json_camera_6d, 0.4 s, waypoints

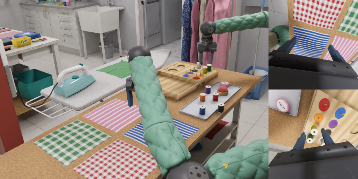R 444 -171 1695, 6 90 43, -99 -1 15, 54. L 30 71 1086, 6 90 42, -75 -24 61, 110. Base. Camera 706, -5 -91 -42
{"right": {"position": [0.444, -0.171, 1.695], "rotation": [-0.141, 0.430, -0.892, -0.988, -0.011, 0.151], "gripper": 0.054}, "left": {"position": [0.030, 0.071, 1.086], "rotation": [-0.656, 0.355, -0.666, -0.753, -0.240, 0.613], "gripper": 0.110}, "base": [0.000, 0.000, 0.000]}

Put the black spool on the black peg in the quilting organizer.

{"right": {"position": [0.438, -0.107, 1.550], "rotation": [-0.140, 0.430, -0.892, -0.988, -0.008, 0.152], "gripper": 0.054}, "left": {"position": [0.030, 0.071, 1.085], "rotation": [-0.656, 0.356, -0.666, -0.753, -0.240, 0.613], "gripper": 0.110}, "base": [0.000, 0.000, 0.000]}
